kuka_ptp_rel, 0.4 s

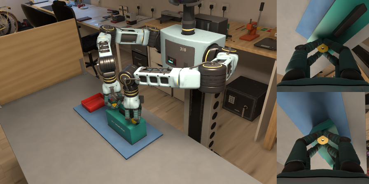R joints 106 26 -104 91 105 -83 -92, 489 -75 125, 0 1 -100, -90 44 0, 0, tips 19 -8 130, 19 8 131, -19 8 130, -19 -9 131. L joints 104 27 -101 92 102 -85 103, 486 81 124, 0 0 -100, -77 -64 0, 0, tips 19 8 130, 19 -7 130, -19 -8 130, -19 7 130. Torso joints 670. Base. Camera 916 725 753, -50 -68 -53, -78 62 -8

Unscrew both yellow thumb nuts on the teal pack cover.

R: PTP_REL {A1 -2.32, A2 0.23, A3 2.74, A4 -0.23, A5 -1.96, A6 -1.87, A7 -41.14}
R: SET_middle({middle_x 0.0, middle_y -1.6, middle_z -0.2})
L: PTP_REL {A1 2.02, A2 -0.34, A3 -2.69, A4 0.09, A5 1.79, A6 1.82, A7 40.61}
L: SET_middle({middle_x 0.0, middle_y -0.1, middle_z -0.2})
SET_torso({t1 1.1})
